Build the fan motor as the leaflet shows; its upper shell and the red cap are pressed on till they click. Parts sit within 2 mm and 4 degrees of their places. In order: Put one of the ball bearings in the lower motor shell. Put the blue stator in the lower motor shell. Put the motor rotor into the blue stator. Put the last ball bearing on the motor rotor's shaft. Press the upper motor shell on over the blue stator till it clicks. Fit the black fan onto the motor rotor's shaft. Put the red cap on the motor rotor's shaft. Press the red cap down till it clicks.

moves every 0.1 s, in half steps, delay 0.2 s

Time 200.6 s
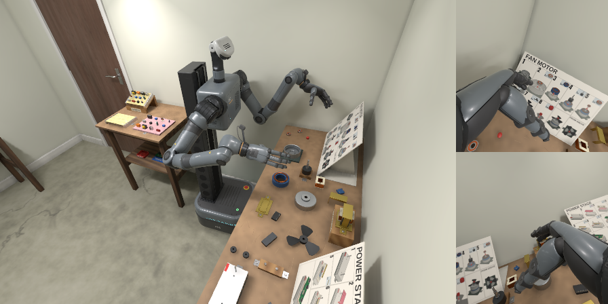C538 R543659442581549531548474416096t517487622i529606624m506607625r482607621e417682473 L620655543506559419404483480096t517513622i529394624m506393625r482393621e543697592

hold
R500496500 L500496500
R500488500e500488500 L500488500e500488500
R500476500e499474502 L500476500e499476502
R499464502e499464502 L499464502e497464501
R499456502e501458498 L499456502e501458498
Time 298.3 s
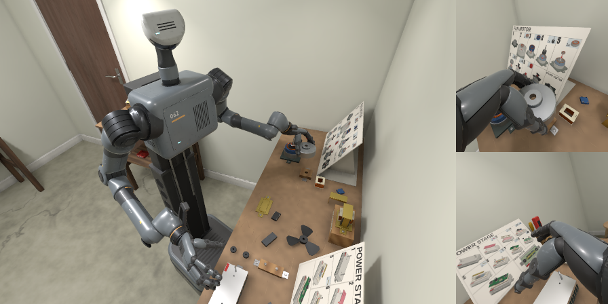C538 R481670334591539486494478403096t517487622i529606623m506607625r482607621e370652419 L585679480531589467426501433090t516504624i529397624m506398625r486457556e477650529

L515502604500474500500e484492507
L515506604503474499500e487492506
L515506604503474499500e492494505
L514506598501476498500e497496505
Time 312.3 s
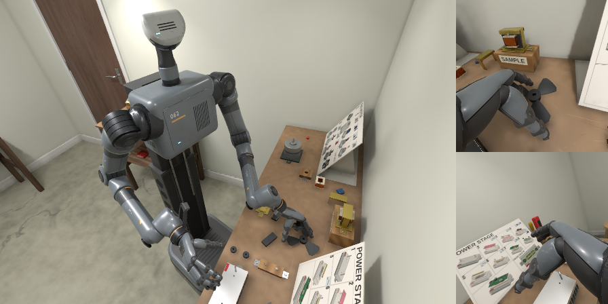C538 R481670334591539486494478403096t517487622i529606623m506607625r482607621e370652419 L557718379506588454402496479068t517511622i529396624m506456575r487460566e504663482

L501514498
L500504500
hold
hold
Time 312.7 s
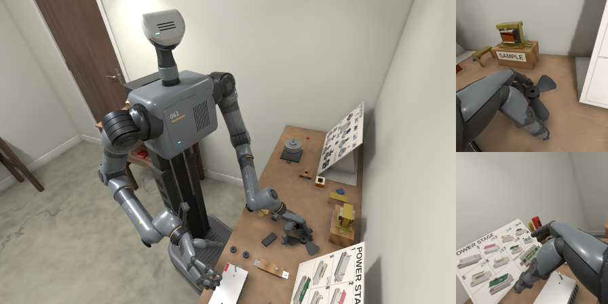C538 R481670334591539486494478403096t517487622i529606623m506607625r482607621e370652419 L557721379506588454402496479069t517511622i529396624m506456575r487460566e504663481

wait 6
Li500501500
hold
hold
Li500501500
Li500503501
Li500504501
Li500505502
L500504500i500506502
L500506500i499507502
hold
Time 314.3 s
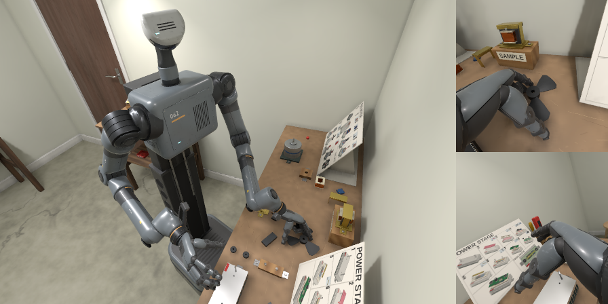C538 R481670334591539486494478403096t517487622i529606623m506607625r482607621e370652419 L557721379507588454402496479068t517511622i529398625m506456575r487460566e503663481

Li499507501
L498506499
hold
Li499507502
Li499508502
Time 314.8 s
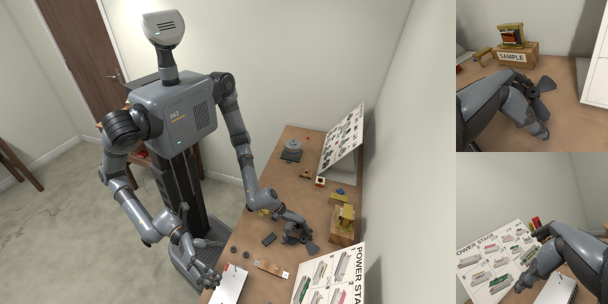C538 R481670334591539486494478403096t517487622i529606623m506607625r482607621e370652419 L557721379507588453402497479067t517511622i528400625m506456575r487460566e504663481

Li499509502
Li499510502
hold
Li499510502
L498508499
hold
hold
L498508499500500504500
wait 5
L497502498
L496498500
L498498499
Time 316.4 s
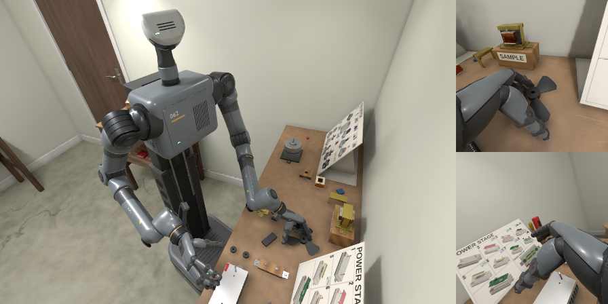C538 R480670334591539486494478403096t517487622i529606623m506607625r482607621e370652419 L557720379508588453402497479065t517511622i528403626m506456575r487460566e503663481

Li500503500
L498504499
L498508499i500501500
Li500501500
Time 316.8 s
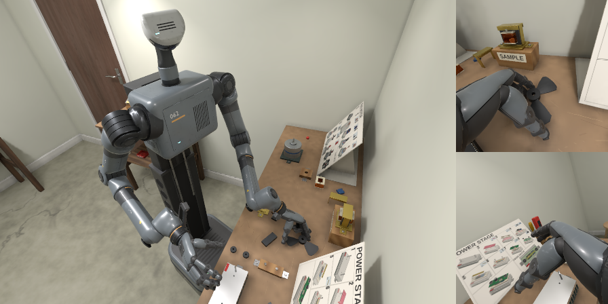C538 R481670334591539486494478403096t517487622i529606623m506607625r482607621e370652419 L557720379507588453402496479063t517511622i528408627m506456575r487460566e503663481

Li500501500
Li500501500
Lt500490501i500502500
Lt500485501i500500499
Lt500492501
Lt499499501i500498500
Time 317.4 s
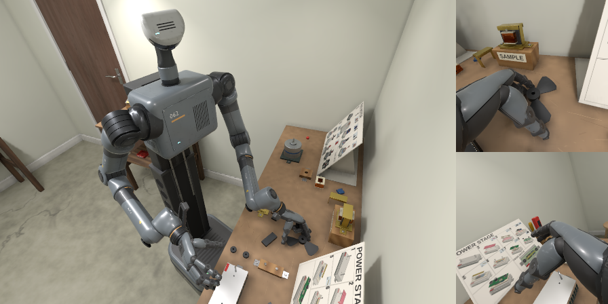C538 R480670334591539486494478403096t517487622i529606623m506607625r482607621e370652419 L557720379507588453402497479061t517509623i528407626m506456575r487460566e503663481

Lt500496501i500504501m500500498r500500499
Lt500491501i500509501m500500497r500500497
Lt500489501i499511501m500500497
Lt499489501i499511501m500500497r500500497
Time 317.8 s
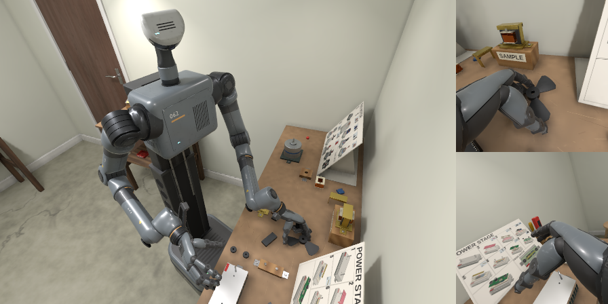C538 R480670334591539486494478403096t517487622i529606623m506607625r482607621e370652419 L556720379507588453402496479056t517503624i528405626m506456575r487460566e503663481

Li499512501m500500497r500500497
Lm500500497
Lt500489501m500500497r500500497
L500502500
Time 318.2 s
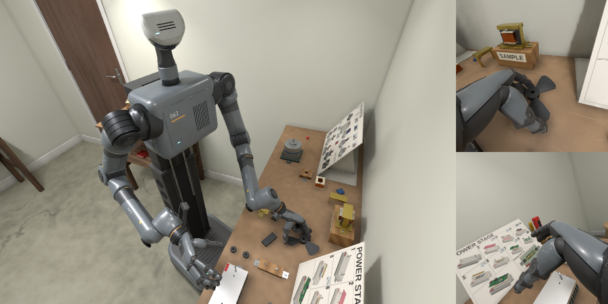C538 R480670334591539486494478403096t517487622i529606623m506607625r482607621e370652419 L557720379507588453402496479054t517502624i528406626m506456571r487460562e503663481

L500490500i499510501m500500497r500499497
L502476501i499511501m500500497
L502464501
L499460502m500500497r500499499
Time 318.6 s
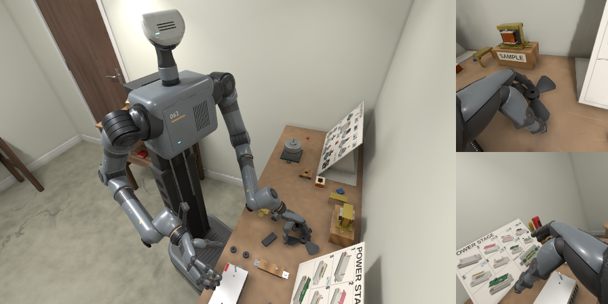C538 R481670334591539486495478403096t517487622i529606623m506607625r482607621e370652419 L557719379506588453402496479054t516501624i528407626m506456568r487459559e503663481

L500462500e507498504
L500474500
L500488500
hold
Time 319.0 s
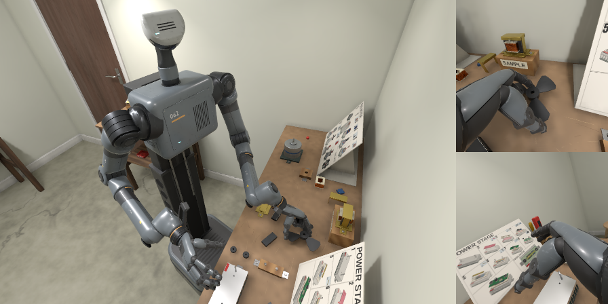C538 R481670334591539486494478403096t517487622i529606623m506607625r482607621e370652419 L557711379506588453402496479054t516501624i528407626m506456564r487458557e503663483

hold
L504490519500496500500
L508482543500490500500
L514472568500486500500
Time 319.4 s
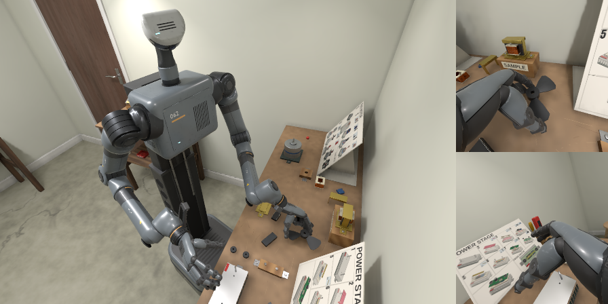C538 R481670334591539486494478403096t517487622i529606623m506607625r482607621e370652419 L557710379506588453402496479054t516501624i528407626m506456563r487458557e504663483

L515466585500482500500
L517462593500480500500t503490501i499511501m500499500r500499499e482496562
L519462594500478500500e483494560
L519462594500478500500e480492558
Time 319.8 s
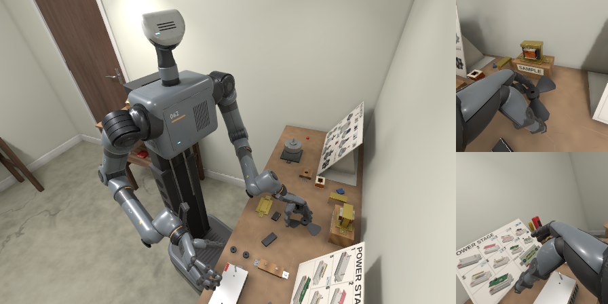C538 R481670334591539486495478403096t517487622i529606623m506607625r482607621e370652419 L559704392511588454405496470054t516501624i528407626m506456563r487458557e500663492

L517462593500480500500
L519460594500480500500
L519460594501478498500
L517462593501478498500t500489501e477484547
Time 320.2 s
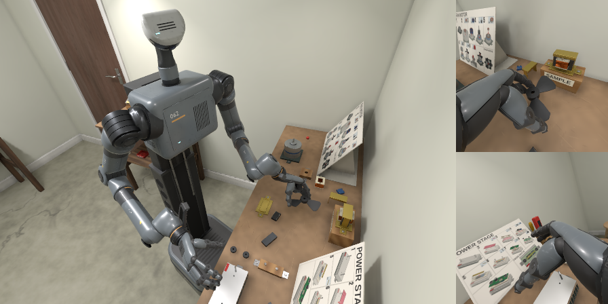C538 R481670334591539486495478403096t517487622i529606623m506607625r482607621e370652419 L563696413518588456411495455054t518502624i528407626m506455563r486457556e496661505

L517464593502480501500
L519466594502480501500
L519468597500478500500
L519472597500478500500e472480541
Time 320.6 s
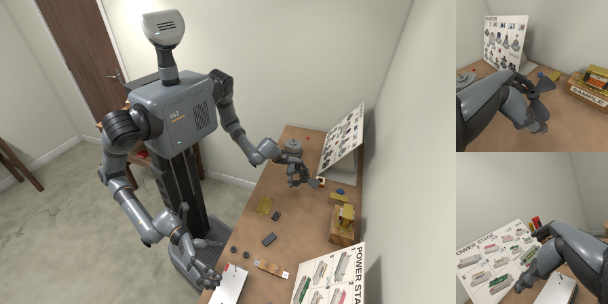C538 R481670334591539486495478403096t517487622i529606623m506607625r482607621e370652419 L568687434524588459419495442054t517502624i528407626m506455563r486457556e490658516

L518478599500478500500e475478541
L518486599501478498500e471478536
L520492600501478498500e466478531
L520496600500480500500e467476526
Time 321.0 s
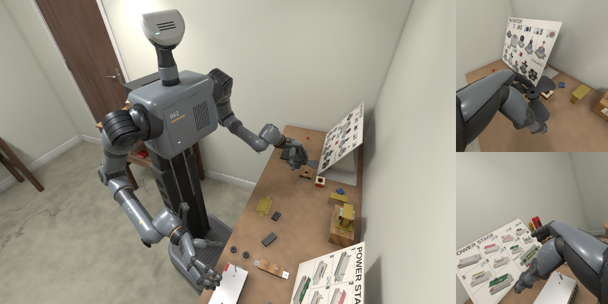C538 R481670334591539486495478403096t517487622i529606623m506607625r482607621e370652419 L572681455530588463429495430054t517502624i528407626m506455563r486457556e484654525

L520500600502480501500e469478523
L520504600503478499500e471480520
L520506600501478498500e473482516
L517506601500480500500e476484516
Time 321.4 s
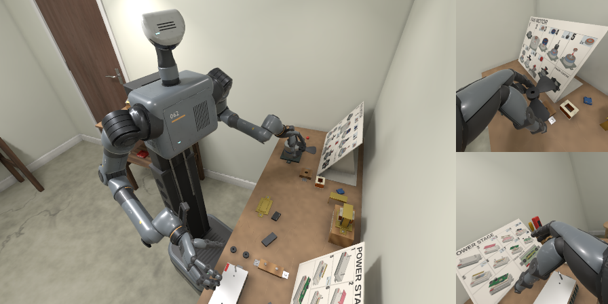C538 R481670334591539486494478403096t517487622i529606623m506607625r482607621e370652419 L577680477536588468441495420054t517502624i528407626m506455563r486457556e476649531

L517506601500480500500e481486512
L520506600500478500500e487490509
L520504600501478498500e493490507
L519504597503480499500e496492507
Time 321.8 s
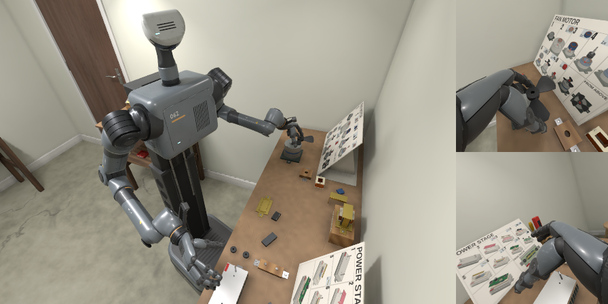C538 R481670334591539486495478403096t517487622i529606623m506607625r482607621e370652419 L581681500540588474454494411054t517502624i528407626m506455563r486457556e471645535

L518504592502482501500e501494506
L514504575500484500500e504496505
L509502553500488500500e504498505
L505502527
